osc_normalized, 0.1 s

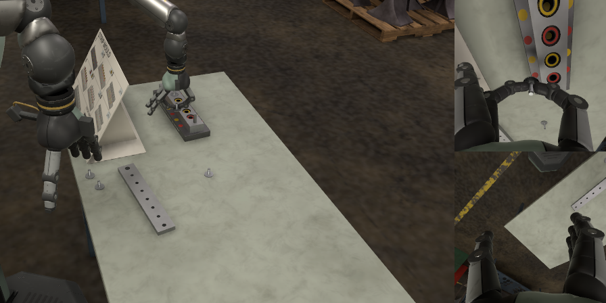R 487 -273 417, 0 0 -100, 0 100 0, 126, tips 0 -75 145, 23 74 147, 0 74 147, -23 74 147. L 469 502 86, 0 0 -100, 94 35 0, 4, tips 0 13 129, 23 -94 136, 0 -8 131, -23 -90 139. Base. Camera 864 -901 1008, -12 79 -60, 98 19 6

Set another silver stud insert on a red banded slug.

[0.000, 0.000, 0.000, 0.000, 0.000, 0.000, -1.00, 0.000, 0.000, 0.000, 0.000, 0.000, 0.000, 0.000, 0.000, 0.000, 0.000, 0.000, 0.000, -0.003, 0.120, 0.001, -0.009, 0.003, 0.030, 1.00, 0.000, 0.000, 0.000, 0.000, 0.000, 0.000, 0.000, 0.000, 0.000, 0.000, 0.000, 0.000, 0.000, 0.000, 0.000]
